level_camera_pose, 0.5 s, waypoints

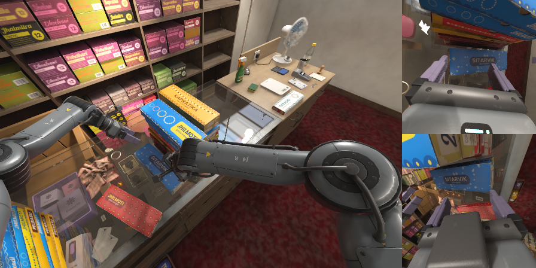R -119 593 298, -35 88 31, 66 47 -59, 94. L -337 599 475, 59 80 10, 57 -32 -76, 94. Base. Camera 794, 0 77 64, 100 0 0
R470648324465588531566547441094 L416650369559580510557468424094 B500500500

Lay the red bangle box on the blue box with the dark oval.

R467618317465588531566547441094 L412620361559580509556467424094
